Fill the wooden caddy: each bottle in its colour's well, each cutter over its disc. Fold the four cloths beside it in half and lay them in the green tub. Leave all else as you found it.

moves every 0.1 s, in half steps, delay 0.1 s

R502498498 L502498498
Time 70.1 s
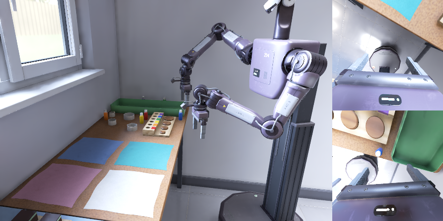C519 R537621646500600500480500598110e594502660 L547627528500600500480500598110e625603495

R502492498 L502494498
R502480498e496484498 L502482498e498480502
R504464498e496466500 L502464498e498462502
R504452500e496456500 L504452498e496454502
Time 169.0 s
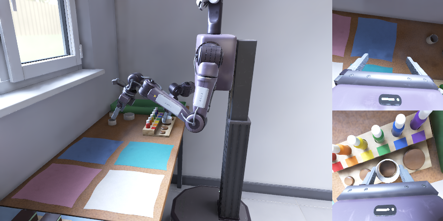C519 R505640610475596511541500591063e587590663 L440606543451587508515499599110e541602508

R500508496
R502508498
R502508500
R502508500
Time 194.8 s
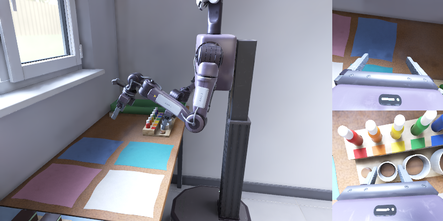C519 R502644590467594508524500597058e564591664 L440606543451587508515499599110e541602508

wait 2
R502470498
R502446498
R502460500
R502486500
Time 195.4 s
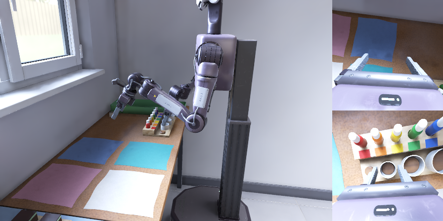C519 R502637590467594508524500597058e564591664 L440606543451587508515499599110e541602508

hold
hold
R491480507502500502497
R478460516502498504500
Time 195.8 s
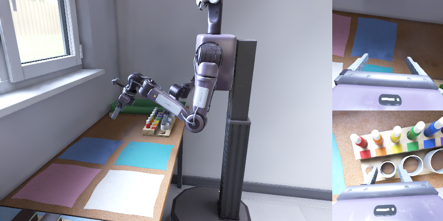C519 R502636590467594508524500597058e563591664 L440606543451587508515499599110e541602508

R465452524502498504500
R454452531502498504500
R439468541
R430486548502498502500
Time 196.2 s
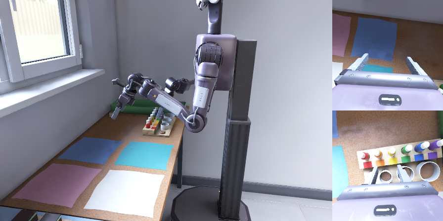C519 R492626597464593508523500597055e565592662 L440606543451587508515499599110e541602508

R428494550
R427496552
R427496552500500504500
R428498550502498504500
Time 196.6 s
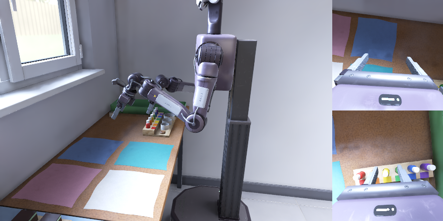C519 R476625608463593508522500598055e569598651 L440606543451587508515499599110e541602508

R428502550
R426506550
R428510550
R428510550
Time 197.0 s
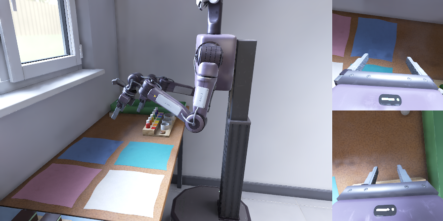C519 R459626619462592508521500598055e565601638 L440606543451587508515499599110e541602508

R428510550
R428510550
R430510550
R430508550
